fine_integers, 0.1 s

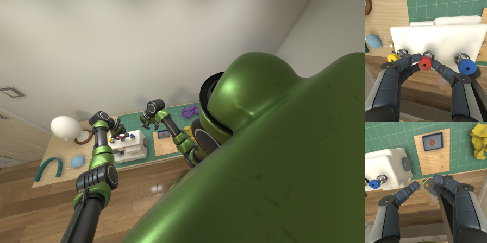R 495 -242 1092, 0 0 -100, -70 -72 0, 27, tips 0 -22 145, 12 22 147, -12 22 146. L 639 -65 1042, 18 16 -97, -69 -68 -24, 16, tips 0 17 144, 12 -16 145, -12 -16 146. Base. Camera 77 -57 1832, 33 -41 -85, -78 -62 0
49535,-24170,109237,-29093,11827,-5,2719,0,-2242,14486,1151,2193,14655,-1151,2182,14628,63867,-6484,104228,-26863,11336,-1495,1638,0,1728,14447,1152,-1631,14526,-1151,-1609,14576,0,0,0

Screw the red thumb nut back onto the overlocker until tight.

49591,-24128,109230,-29094,11827,-1,2732,0,-2249,14482,1152,2203,14650,-1151,2193,14623,63926,-6228,104229,-22333,19170,-2480,147,0,-267,13549,1151,-148,13938,-1152,-132,13993,5,11,1
